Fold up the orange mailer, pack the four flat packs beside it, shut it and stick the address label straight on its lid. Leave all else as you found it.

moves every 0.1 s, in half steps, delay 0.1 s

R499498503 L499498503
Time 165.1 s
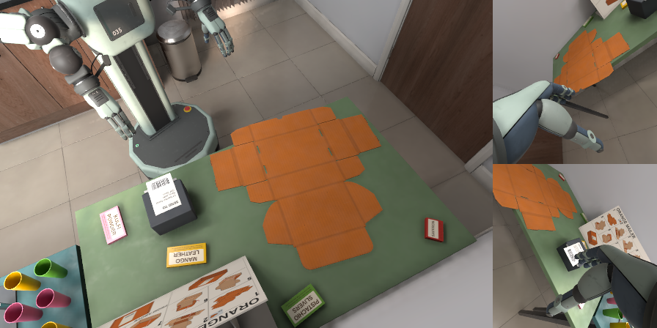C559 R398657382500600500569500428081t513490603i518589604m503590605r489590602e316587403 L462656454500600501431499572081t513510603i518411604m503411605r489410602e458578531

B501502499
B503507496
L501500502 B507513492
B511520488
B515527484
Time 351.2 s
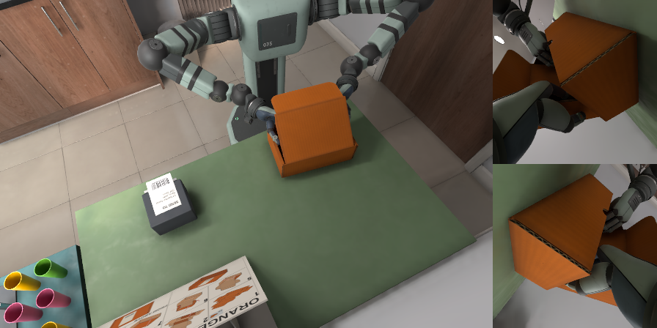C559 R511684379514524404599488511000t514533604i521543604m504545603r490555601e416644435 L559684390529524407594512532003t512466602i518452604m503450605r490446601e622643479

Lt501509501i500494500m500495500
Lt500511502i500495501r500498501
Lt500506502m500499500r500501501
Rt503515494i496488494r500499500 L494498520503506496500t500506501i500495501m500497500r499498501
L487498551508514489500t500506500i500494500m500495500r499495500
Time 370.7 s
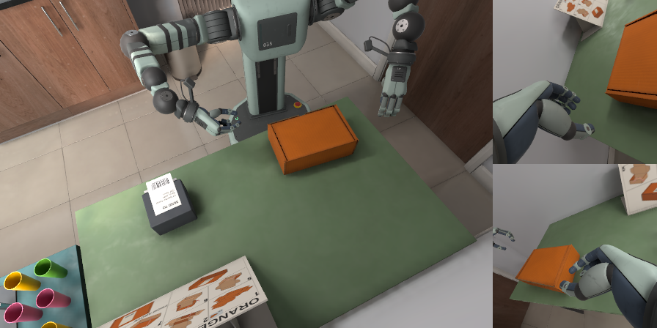C559 R478667388586527542530540413010t513523604i513555605m505536562r492534555e396649455 L583665388503600495526504596038t513488605i518435606m504439605r489439602e605614483

R492500506555544498500 L524494500t500495500i500506500m500505500r500505500
R494500510555546498500 Lt500495500i500506500m500505500r500505500
R494500510555550498500 Lt500495500i500506500m500505500r500505500
R494504510551552496500 Lt500494500i500506500m500505500r500505500
R494506510548552495500 Lt500494500i500506500m500505500r500505500
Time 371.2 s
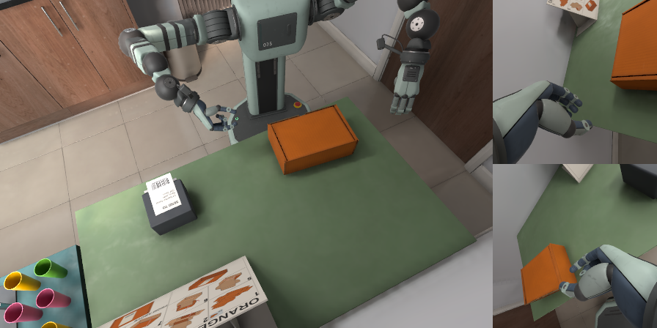C559 R476667389599512510497579439012t513522604i512557605m505537563r492534555e393650459 L589664387508600498530500595024t513481605i518444606m504446605r489447602e602613481

R494508510546554494500 Lt500494500i500506500m500505500r500505500
R495510509545556492500 Lt500494500i500506500m500505500r500505500
R496512511542560491500 Lt500494500i500507500m500505500r500506500
R498516510540560490500 Lt500494500i500507500m500505500r500506500
R498516510538560491500 Lt500494500i500507500m500505500
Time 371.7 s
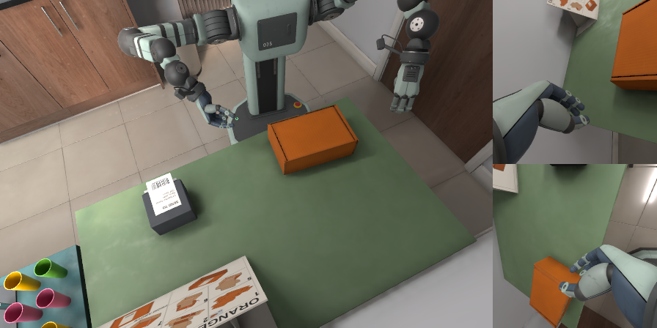C559 R474670389592510461482597484012t513522604i512557605m505537563r492534555e392651462 L589664387508600498530500596007t513473605i518453606m504453605r489455602e602613481

R498516510538560491500 Lt500494500m500504500
R499512507526544494500 Lt500494500
Lt500497499
R501498502502504499500 Lt500492497i499504499m500502499
Lt501485494i499509497m500504498
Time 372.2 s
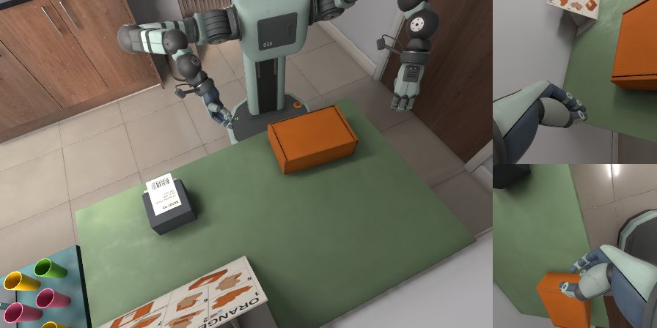C559 R473674390573517433487598511012t513522604i512557605m505537563r492534555e393646460 L589664387508600498530500596000t513467605i518457605m504458605r489458602e602613481

Lt502481492i498512495m500506497
Lt501491497i499507498m500503499
Lt501498499i500503499m500501500
Li502503499m500500499
R502498504 Lt501498499m500500499
hold
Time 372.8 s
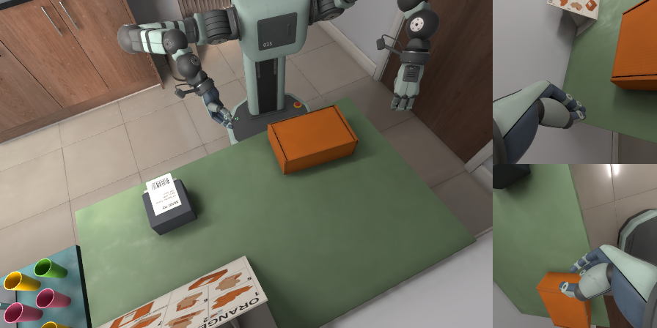C559 R473673390573517433487598511012t513522604i512557605m505537563r492534555e394646460 L589664387508600498530500596000t512465604i518458605m503459605r489458602e602613481

Li500502499m500501500
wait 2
B500499500
B500494502
B499485505
B499474508
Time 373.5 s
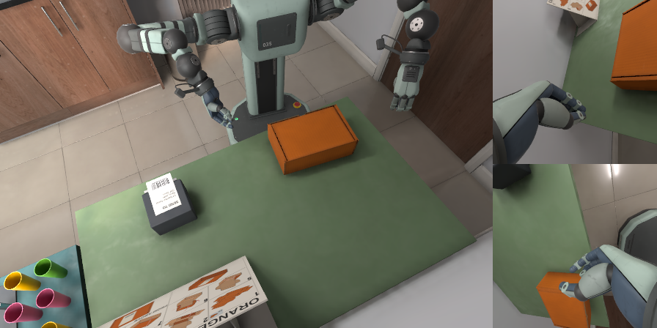C559 R473673389573517434487598511012t513522604i512557605m505537563r492534555e393646460 L588664387508600498529500596000t512465604i518457605m503459605r489458602e601613481

B498465510
L492496502 B498457512
B498451515
B498444517
B498439518
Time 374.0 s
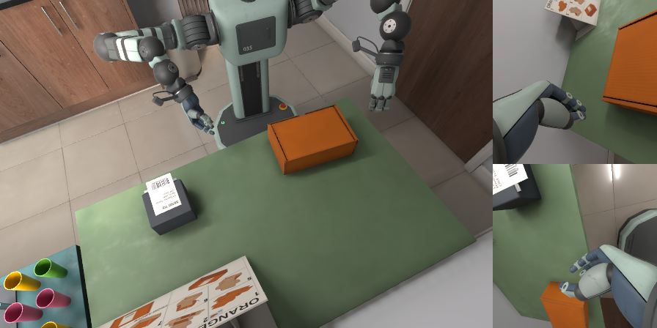C559 R457673384576517437486598511012t513522604i512557605m505537563r492534555e376646451 L572664387508600498525500597000t512465604i518457605m503459605r489458602e583613482

B497437519
B497435520
B498433520
B498434520
Li500503499 B498437519
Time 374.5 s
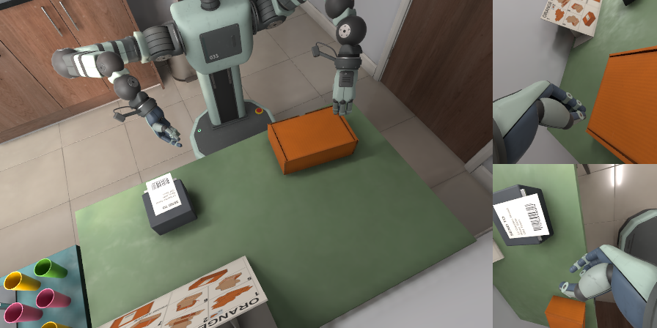C559 R432673373580517443486598510012t513522604i512557605m505537563r492534555e347646435 L547664386508600499517500598000t512465604i518457605m503459605r489458602e552613481

B498443517
B498446516
B497453514
B498461512
B499469510
